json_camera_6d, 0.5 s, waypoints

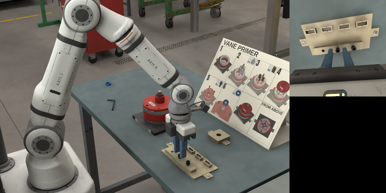R 116 180 1276, 4 89 45, 46 38 -80, 26. Camera 1632, -4 -89 -45
{"arm": {"position": [0.116, 0.180, 1.276], "rotation": [0.888, -0.235, 0.396, 0.459, 0.383, -0.802], "gripper": 0.026}}

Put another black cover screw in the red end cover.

{"arm": {"position": [0.117, 0.188, 1.280], "rotation": [0.888, -0.235, 0.395, 0.458, 0.382, -0.802], "gripper": 0.000}}
